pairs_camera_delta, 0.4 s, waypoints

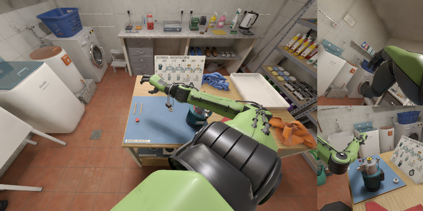R -70 -107 625, -61 9 79, -55 -76 -34, 53, tips 15 13 124, 24 81 125, 6 81 125, -10 40 66. Base. Head -38 52. Camera 713, 0 -62 -79

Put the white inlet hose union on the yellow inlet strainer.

position x=+69 y=+0 z=+19 rotation rx=-5.4 ry=-6.2 rz=-27.4 grip=+1 thumb thumb_x=+0 thumb_y=+0 thumb_z=+0 index index_x=+0 index_y=-1 index_z=+0 middle middle_x=+0 middle_y=-1 middle_z=+0 ring ring_x=+0 ring_y=+0 ring_z=+0 | base forward=+0 left=+0 turn_left=+0.0
